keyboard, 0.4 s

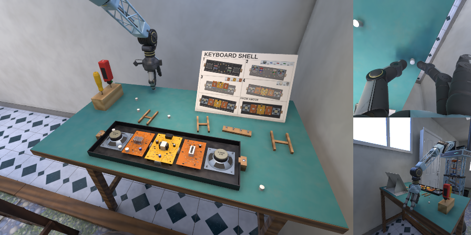R -164 485 1009, 0 100 0, 2 0 100, 25, tips 0 -25 176, 30 119 162, 0 23 178, -30 123 159. Base. Camera 523, -2 60 80, 100 4 0

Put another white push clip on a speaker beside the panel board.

> f13 x7 thumb 0 5 0 middle 0 -4 0
